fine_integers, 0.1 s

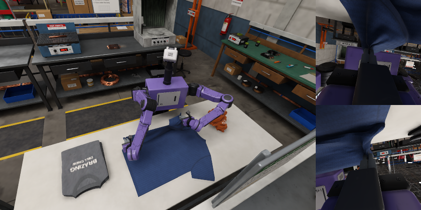R 333 -375 901, -87 -18 -47, 21 -98 0, 5. L 248 96 991, -86 -18 -47, 21 -98 0, 4. Base. Camera 1033 -362 1909, -71 22 -67, 23 97 7
33329,-37543,90147,25891,2723,-15611,545,24819,9615,99125,25887,2719,-15560,420,0,0,0

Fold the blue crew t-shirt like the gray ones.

32802,-37727,90979,25448,2699,-16286,668,24445,9576,99877,25654,2619,-16061,87,-4,0,-2
